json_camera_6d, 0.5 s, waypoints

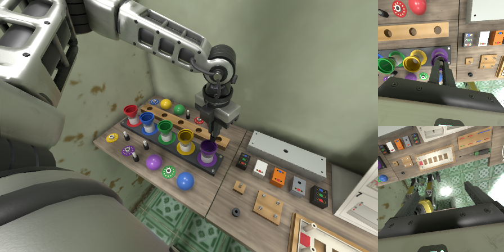R 378 114 32, 0 70 72, 84 39 -38, 110. L 76 15 463, 7 65 75, 67 53 -52, 9. Base. Head 33 46. Camera 1314, 0 -70 -72
{"right": {"position": [0.378, 0.114, 0.032], "rotation": [0.547, -0.600, 0.584, 0.837, 0.392, -0.381], "gripper": 0.110}, "left": {"position": [0.076, 0.015, 0.463], "rotation": [0.743, -0.538, 0.398, 0.666, 0.532, -0.523], "gripper": 0.009}, "base": [0.000, 0.000, 0.000], "head": [0.578, 0.798]}

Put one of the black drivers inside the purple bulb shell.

{"right": {"position": [0.379, 0.114, 0.033], "rotation": [0.547, -0.600, 0.584, 0.837, 0.392, -0.381], "gripper": 0.110}, "left": {"position": [0.063, 0.030, 0.460], "rotation": [0.743, -0.534, 0.403, 0.666, 0.532, -0.523], "gripper": 0.007}, "base": [0.000, 0.000, 0.000], "head": [0.577, 0.798]}
